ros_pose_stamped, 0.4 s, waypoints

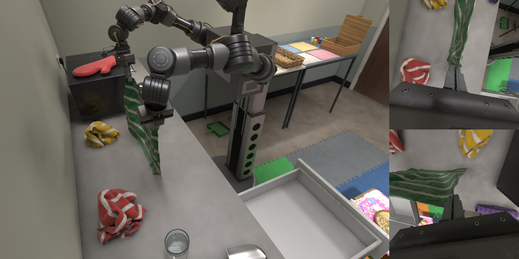R 617 -44 1231, 0 21 -98, 29 -94 -20, 2. L 618 362 1230, 0 -42 -91, -100 0 1, 2. Camera 766 1016 1739, -33 -70 -63, -90 43 0
right_pose: {position: {x: 0.6174, y: -0.0441, z: 1.2309}, orientation: {x: -0.984, y: -0.145, z: -0.014, w: 0.104}}
right_gripper: {position: 0.0019}
left_pose: {position: {x: 0.6176, y: 0.3616, z: 1.2297}, orientation: {x: 0.692, y: -0.688, z: 0.151, w: 0.155}}
left_gripper: {position: 0.0019}

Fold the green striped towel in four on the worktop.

right_pose: {position: {x: 0.5953, y: -0.0490, z: 1.2055}, orientation: {x: -0.977, y: -0.186, z: -0.019, w: 0.103}}
right_gripper: {position: 0.0002}
left_pose: {position: {x: 0.5951, y: 0.3639, z: 1.2048}, orientation: {x: 0.692, y: -0.688, z: 0.151, w: 0.155}}
left_gripper: {position: 0.0000}
